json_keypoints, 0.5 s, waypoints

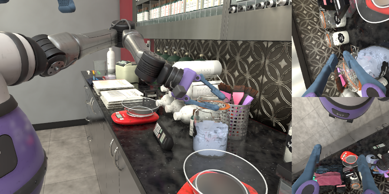R 306 36 406, 0 0 -100, 0 100 0, 100. L 523 411 185, 85 28 -44, -37 -28 -89, 17. Camera 596 -212 354, -41 88 -26, 91 42 1
{"right": {"points": [305.9, 36.2, 526.1, 305.9, -23.7, 406.1, 305.8, 96.3, 406.1]}, "left": {"points": [420.8, 377.6, 237.8, 516.6, 405.6, 168.5, 530.2, 415.8, 201.4]}}

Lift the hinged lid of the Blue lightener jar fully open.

{"right": {"points": [305.8, 36.3, 526.1, 305.8, -23.7, 406.1, 305.7, 96.3, 406.1]}, "left": {"points": [410.5, 413.5, 302.1, 511.5, 434.5, 238.7, 515.2, 457.7, 260.4]}}
